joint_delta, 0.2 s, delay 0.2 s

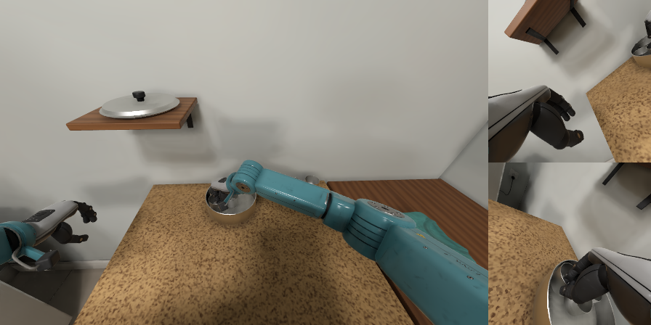R joints 75 10 -74 76 47 -56 27, 594 57 853, 5 6 -100, 77 63 8, 0, tips 15 39 124, 21 51 125, 4 55 125. L joints 54 97 -62 137 23 -49 80, 459 388 932, 30 4 -95, -95 -12 -30, 31, tips 15 -24 124, 21 -70 126, 4 -70 125. Torso joints 254. Base. Head -3 35. Camera 178 -4 1325, 81 -4 -58, -5 -100 0

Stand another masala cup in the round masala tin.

R481494494479487525493500t500512495i499492497m500495498 L500500500500500500500499i500501500m500501500 E500500
